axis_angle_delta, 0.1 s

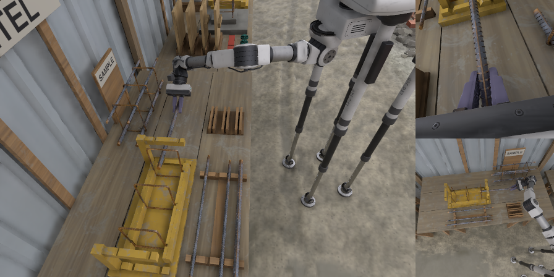R 889 -24 54, 27 75 -61, 94 -34 1, 16. Base. Camera 881 903 873, -9 -66 -75, -98 21 -7

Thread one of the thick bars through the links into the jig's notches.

position: 1.8 5.4 -0.4; rotation: 0.90 -0.34 0.28 1.6; gripper: 0.0
base: 0.0 0.0 0.0
